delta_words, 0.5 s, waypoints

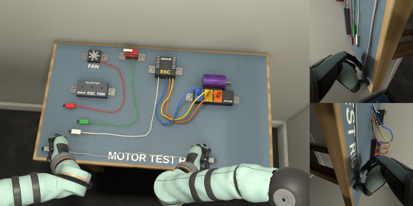R 154 972 146, 71 70 -3, 3 0 100, 4, tips 15 26 90, 16 48 92, 5 37 55. L -314 971 177, -70 71 4, -6 0 -100, 3, tips 15 -27 90, 17 -49 92, 5 -37 55. Base. Camera 979, -1 95 31, 100 1 0

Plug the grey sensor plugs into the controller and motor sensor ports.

R right 12 up 46 away 25 tipaway 1 tipleft 16 close 4t501504499i501496498m500501498 L right 49 up 50 away 41 tipnear 1 tipright 16 close 3t501492496i501509495m500499498 B500500500
